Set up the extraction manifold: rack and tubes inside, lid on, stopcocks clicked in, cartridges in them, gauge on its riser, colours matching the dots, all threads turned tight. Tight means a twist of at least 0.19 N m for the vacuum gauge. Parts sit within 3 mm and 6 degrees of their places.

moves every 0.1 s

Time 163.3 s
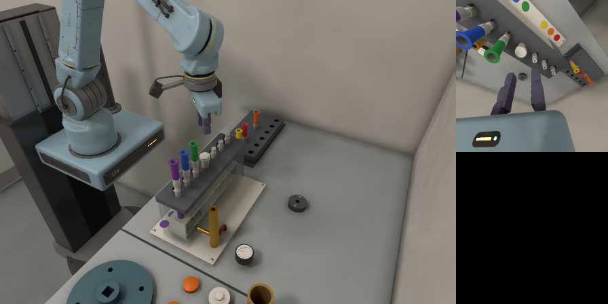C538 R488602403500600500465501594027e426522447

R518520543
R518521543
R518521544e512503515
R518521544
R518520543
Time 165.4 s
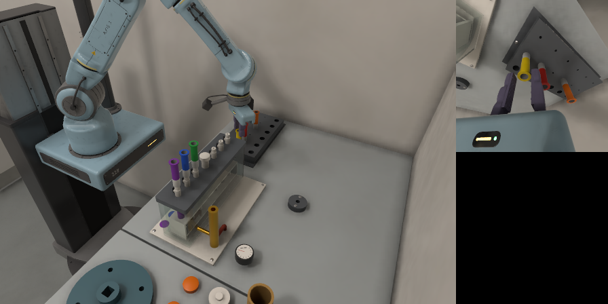C538 R510640452500600500465500594027e451533463

R500506498
hold
hold
R500500500500500500490
hold
hold
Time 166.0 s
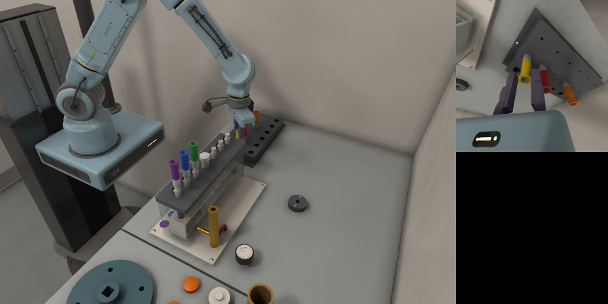C538 R510641452500600500465500594021e452534463

hold
R500500500500500500494
hold
hold
hold
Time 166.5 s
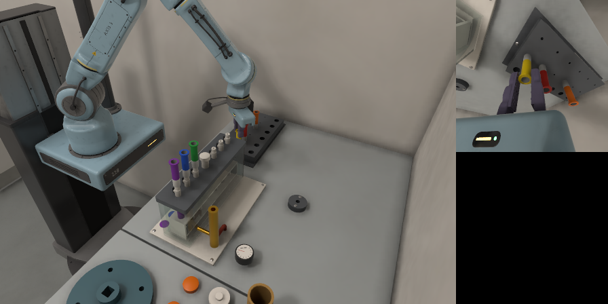C538 R510641452500600500465500594020e452534463

R500486500
R500470498
R498459494
R497455489e475485499
R493454482e475486496
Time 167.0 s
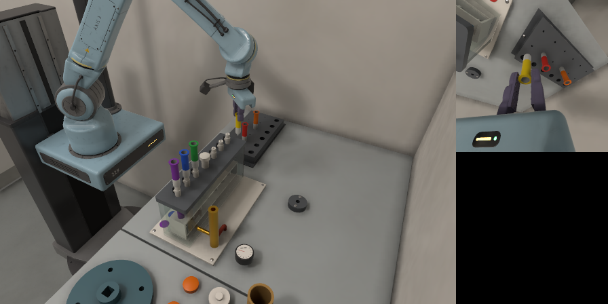C538 R508622448501600500465501594020e442528463

R491457475e476487492
R489465467e480490490
R487470462
R485475460
R484478458
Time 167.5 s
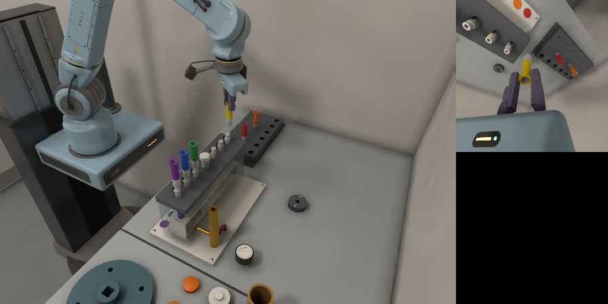C538 R501604429500600500465500594020e431523457

R484479457
R484480456
R485486459
R487494463
R491507475500500500500
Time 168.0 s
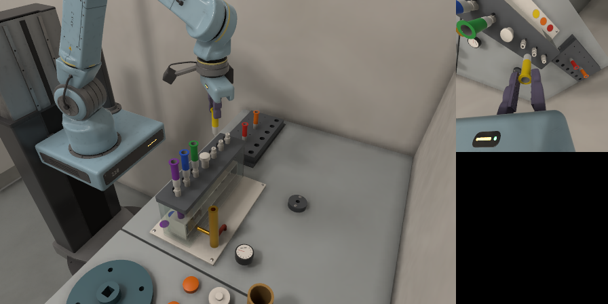C538 R493597409500600500465500594020e427522451

R495517488
R499514497
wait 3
R500500500
hold
hold
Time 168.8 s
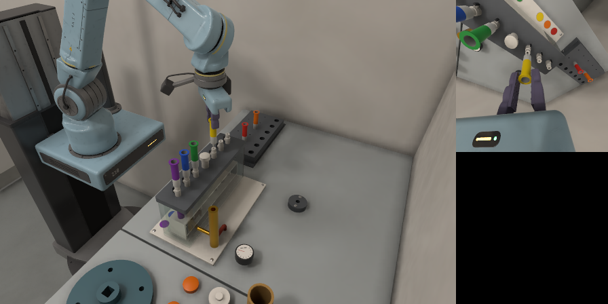C538 R492602406500600500465500594020e429523449

R500505500
R500509500
R500510500
R500509500
hold
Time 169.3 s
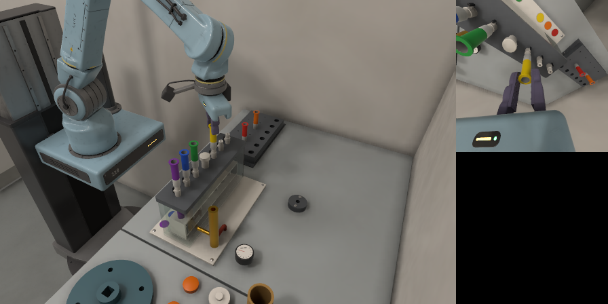C538 R492606406500600500465500594020e430523448

hold
R500501500500500500510
R500501500500500500507
hold
hold
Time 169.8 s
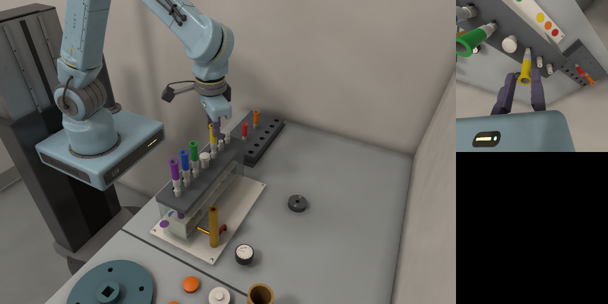C538 R492606406501600500465500594027e430523448

R500499500
R499494501
R499488503
R501481506
R504478509
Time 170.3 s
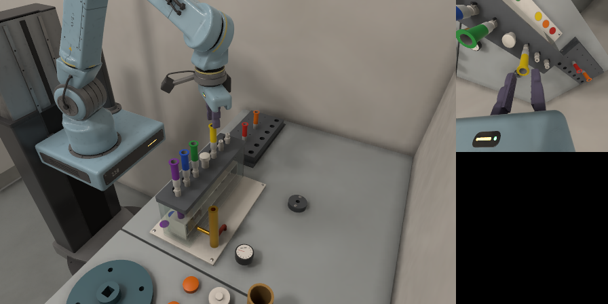C538 R492600407501600500465500594027e428522450

R508488518
R512502528
R516512536
R517516541
R519517543
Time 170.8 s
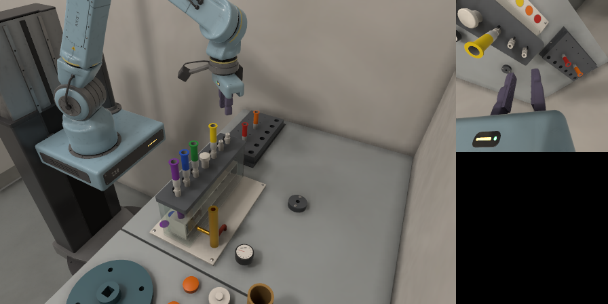C538 R500603425500600500465500594027e429522454

R519518544
R519518544e515506516
R519518543
R519518543
R519517543
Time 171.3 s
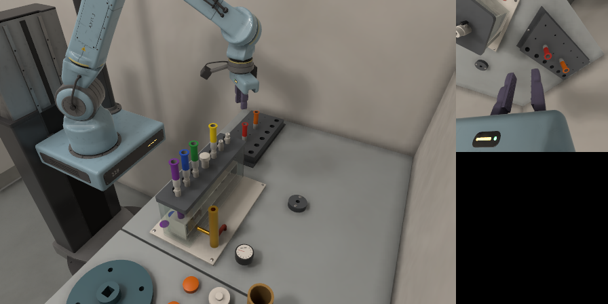C538 R511613449500600500465500594027e438526462

R519517544
R518518543
R519518543
R519519542
R517523539
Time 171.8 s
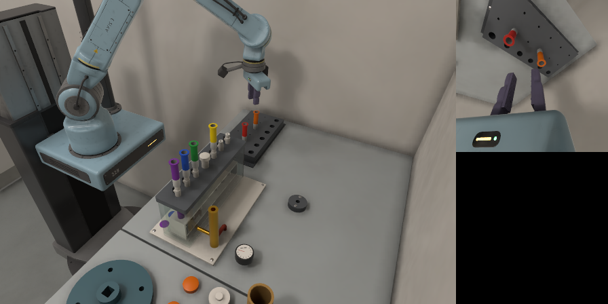C538 R522624473500600500465500594027e449533471

R513526532
R508527520
R504523508
R501514502
hold
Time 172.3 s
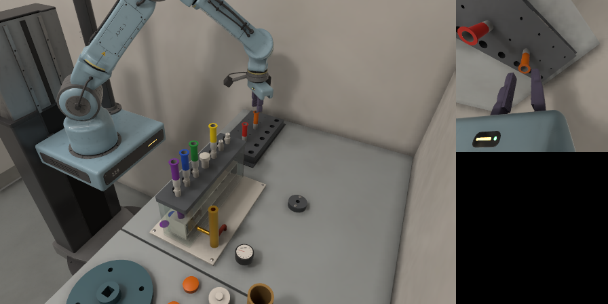C538 R525635480500600500465500594027e457539476

hold
R500500500
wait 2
R500508500
R500515499
R500516498e506506503
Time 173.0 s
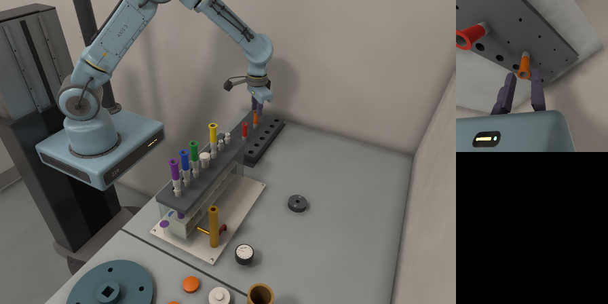C538 R525639480500600500465500594027e458540476

R501510498e505504503
R501505499e503502501
R501502498e501501499
Re500501500
hold
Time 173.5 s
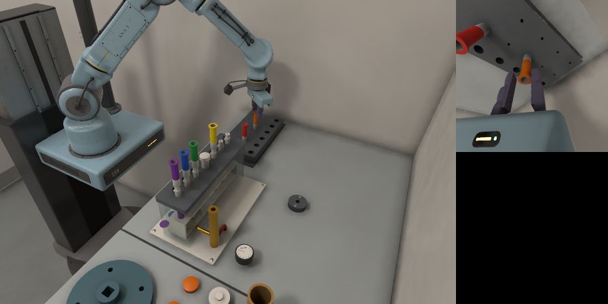C538 R525641479501600500465500594027e460542477

hold
R500500500500500500490
hold
hold
R500500500500500500494
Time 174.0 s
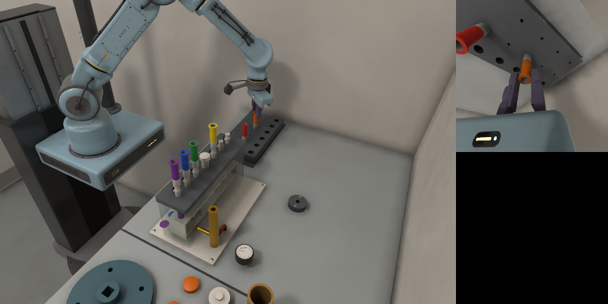C538 R525641479501600500465500594020e460542477

hold
hold
R499485499
R498469495
R493461484
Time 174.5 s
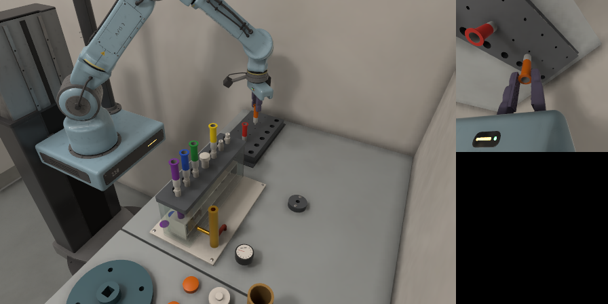C538 R524632478501600500465501594020e456539476

R489463472
R484469462
R481475457
R481479455
R481479455
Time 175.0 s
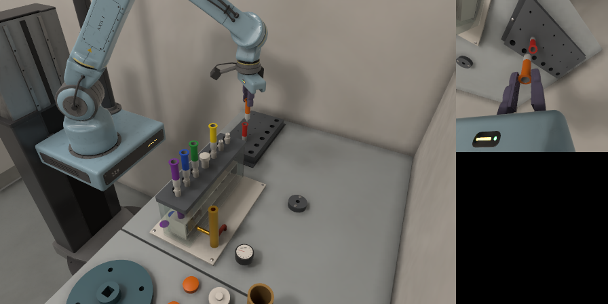C538 R515617456501600500465500594020e444529466

R481479454
R481479454
R481479455
R481479455
R481479455
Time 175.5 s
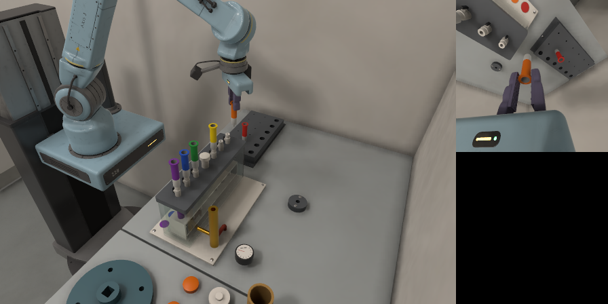C538 R504605431501600500465500594020e433524457

R482480456
R484483462
R487489469
R491501480
R495510488
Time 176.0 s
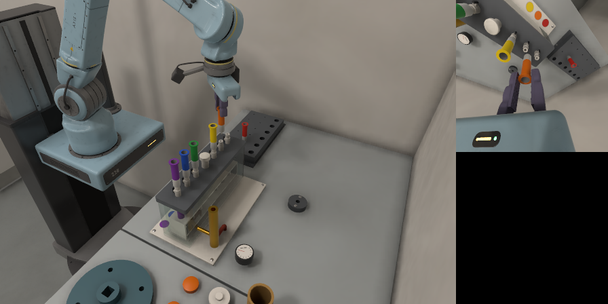C538 R497600415501600500465500594020e429522451

R498509494
hold
hold
hold
hold
R500505500
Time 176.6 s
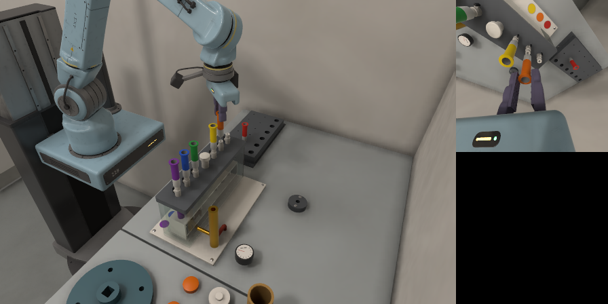C538 R496602413501600500465500594020e429523451

R501510500499500500500
R501511500
R500508501e505501503
R499505500
hold
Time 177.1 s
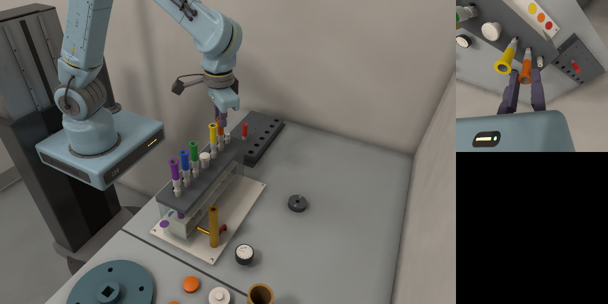C538 R496606413501600499465502594020e431523451

hold
hold
R500501500500500500510
R500501500500500500507
hold
hold
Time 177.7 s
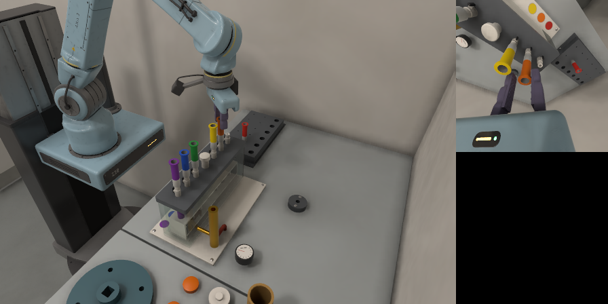C538 R496606413501600499465501594027e431523451

R500496501
R500490502
R500484505
R502480510
R506487517
